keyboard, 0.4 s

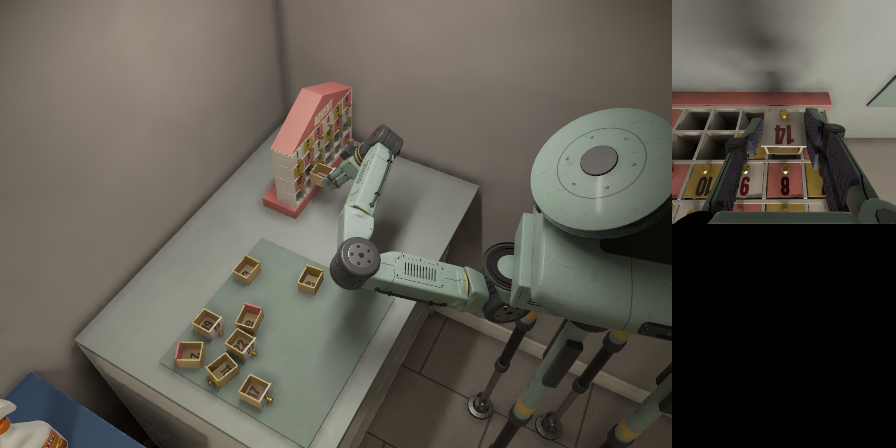R -18 1125 1128, -54 79 29, -48 -1 -88, 49. Base. Camera 1255, -1 76 65, 100 1 0

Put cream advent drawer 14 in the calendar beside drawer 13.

> a6 w3 l1 x9
